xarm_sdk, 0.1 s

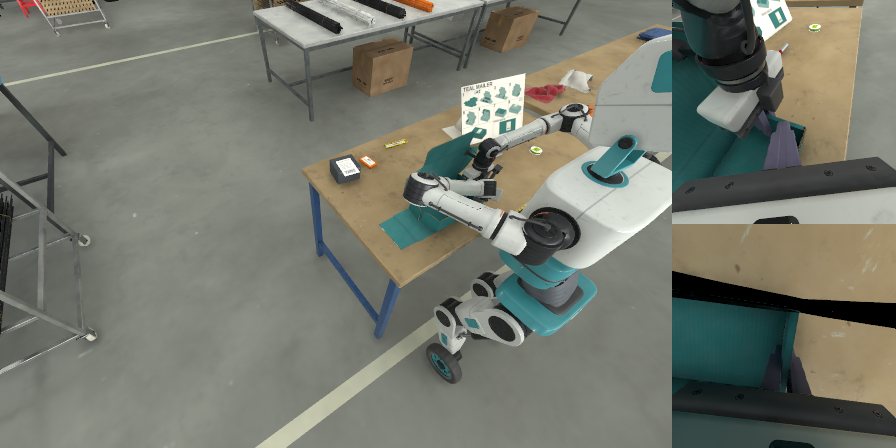R 427 -135 795, 1 0 -100, -3 -100 0, 9. L 374 -116 869, 34 -65 -68, -88 -47 0, 0. Base. Camera -32 857 1721, 53 -33 -78, -53 -84 -1
right.set_servo_cartesian([427.1, -134.8, 794.7, 179.9, -0.3, -1.7])
right.set_gripper_position(60)
left.set_servo_cartesian([373.9, -115.8, 868.9, 179.7, -47.1, -61.9])
left.set_gripper_position(0)
base.move(0.0, 0.0, 0.0)

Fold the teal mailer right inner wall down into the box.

right.set_servo_cartesian([427.2, -134.7, 790.7, 179.6, 0.1, -1.7])
right.set_gripper_position(0)
left.set_servo_cartesian([375.7, -112.0, 892.5, 179.7, -44.3, -62.0])
base.move(0.0, -0.2, 0.0)
